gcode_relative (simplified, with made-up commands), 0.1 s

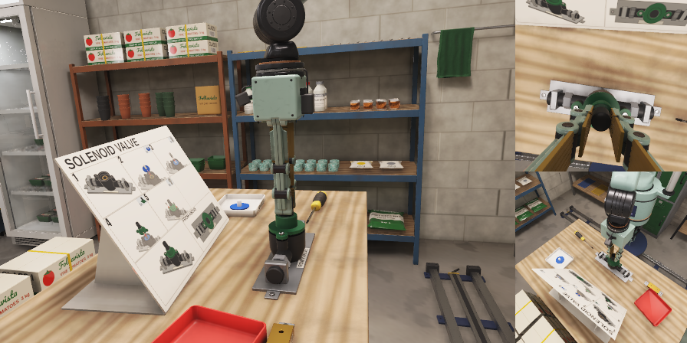R 671 246 130, 0 0 -100, 1 -100 0, 28. Camera 520 949 362, 27 -93 -23, -96 -27 -6

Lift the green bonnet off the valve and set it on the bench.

G91 G1 X-0.2 Y-0.1 Z0.4 A0.0 B0.0 C0.0 S0.0
